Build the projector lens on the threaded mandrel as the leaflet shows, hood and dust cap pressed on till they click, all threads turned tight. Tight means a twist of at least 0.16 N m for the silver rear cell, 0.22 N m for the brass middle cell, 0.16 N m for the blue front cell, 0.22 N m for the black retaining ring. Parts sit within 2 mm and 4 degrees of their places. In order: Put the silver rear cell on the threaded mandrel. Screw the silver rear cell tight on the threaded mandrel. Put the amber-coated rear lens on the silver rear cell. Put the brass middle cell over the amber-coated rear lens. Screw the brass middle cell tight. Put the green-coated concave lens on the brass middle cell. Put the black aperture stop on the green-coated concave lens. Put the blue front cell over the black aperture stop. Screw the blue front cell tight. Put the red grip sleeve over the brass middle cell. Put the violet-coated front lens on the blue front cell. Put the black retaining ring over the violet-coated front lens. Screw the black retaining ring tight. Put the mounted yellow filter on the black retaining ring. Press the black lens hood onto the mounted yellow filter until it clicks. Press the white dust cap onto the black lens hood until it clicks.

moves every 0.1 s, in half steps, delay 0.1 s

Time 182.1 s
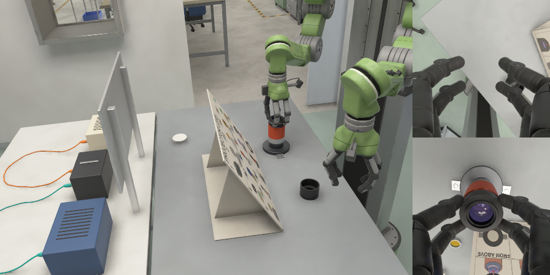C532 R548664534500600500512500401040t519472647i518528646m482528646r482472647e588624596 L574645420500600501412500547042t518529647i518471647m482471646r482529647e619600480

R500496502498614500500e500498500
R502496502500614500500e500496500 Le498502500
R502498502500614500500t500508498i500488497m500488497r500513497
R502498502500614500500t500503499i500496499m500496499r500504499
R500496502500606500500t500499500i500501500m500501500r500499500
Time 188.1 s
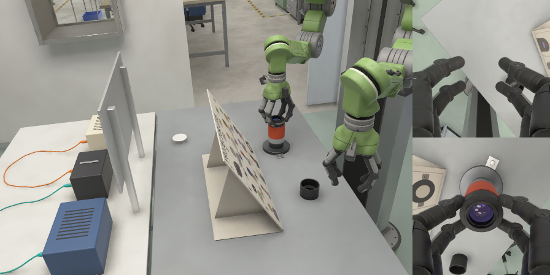C532 R548665534501600499591500542039t519473646i518528646m482528646r482472646e588621597 L574645420500600501412500547042t518529647i518471647m482471646r482529647e618601480

R502498500500608500500
R500498500500608498500e495510493
R500498500500608498500e497500495
R500498502500608498500e498498498
R500498500500608500500e498498498
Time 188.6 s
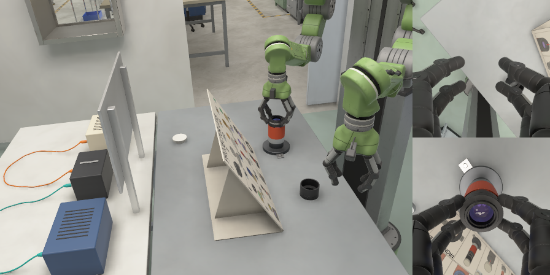C532 R548665534500600499584499446039t519473646i518528646m482528646r482472646e588624596 L574644420500600501412500547042t518529647i518471647m482471646r482529647e618601480

R500498500500608500500e498498498
R500498502500608500500e498498498
R500498502500600500500
R500498500500576500500e498502498
R500496500500552500500
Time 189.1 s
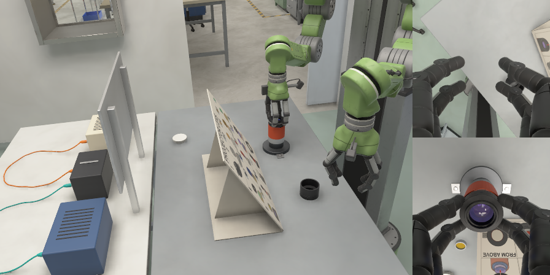C532 R548665534500600500506500400039t519473646i518528646m482528646r482472646e588625596 L574645420500600501412500547042t518529647i518471647m482471646r482529647e618601480

R500496502500542500500
R500498502500540500500
R500498502500540500500
R500496502500540500500
R500496502498540500500
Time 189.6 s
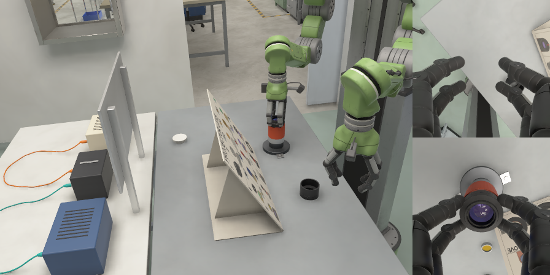C532 R548665534500600500467500406039t519473646i518528646m482528646r482472646e587626596 L574645420500600501412500547042t518529647i518471647m482471646r482529647e619601480

R500498502500540500500
R500498502500540500500
R500498502500536500500
R500498502500528500500
R500496502500520500500
